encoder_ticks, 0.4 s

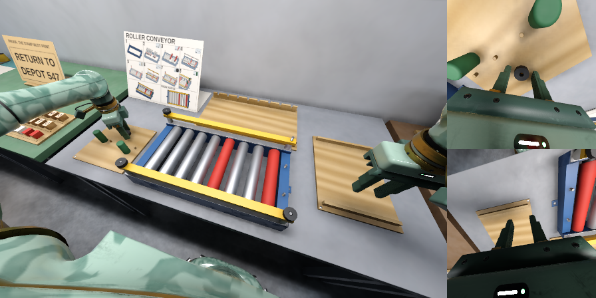R joints 142 55 -126 130 132 -90 92, 399 -243 157, 1 -1 -100, 0 100 -1, 33. L joints 81 75 -81 79 115 -94 -19, 481 546 17, 0 0 -100, 78 63 0, 43. Torso joints 248. Base. Head 17 52. Camera 177 23 467, 59 18 -78, 30 -95 0
3662,2679,610,3525,3546,1027,3096,33,2975,2901,1126,2948,3353,980,1835,43,248,0,0,2048,2245,2636

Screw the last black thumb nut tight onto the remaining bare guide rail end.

3662,2678,610,3525,3546,1027,3096,33,2976,2902,1127,2948,3355,977,1836,0,248,0,0,2048,2243,2636
